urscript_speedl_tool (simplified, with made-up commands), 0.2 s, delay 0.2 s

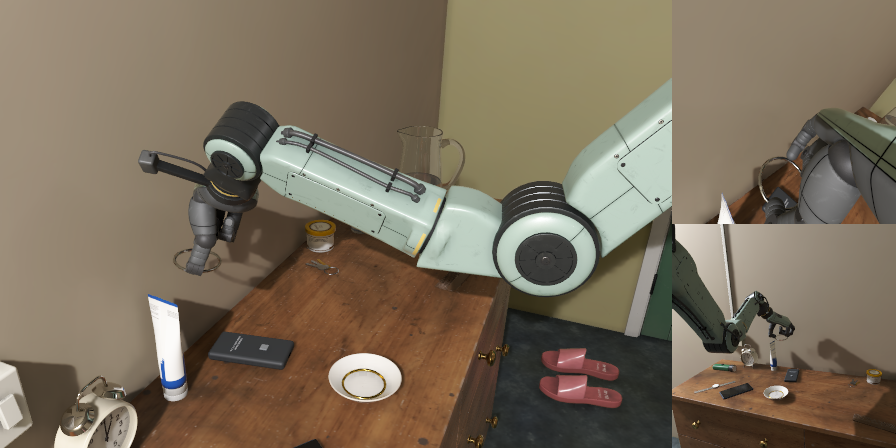R -204 405 748, -31 95 -2, -9 -1 100, 36, tips 21 19 135, 21 94 135, 8 53 78, -13 50 70. Camera 612, 0 42 91, 100 0 0

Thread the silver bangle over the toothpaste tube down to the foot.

speedl(in_tool([0.058, -0.074, 0.066, 0.09, -0.04, -0.17]), a=5)
rq_move(211)
set_thumb([0.000, 0.000, 0.000])
set_index([0.000, 0.000, 0.000])
set_middle([0.000, 0.000, 0.000])
set_ring([0.000, 0.000, 0.000])
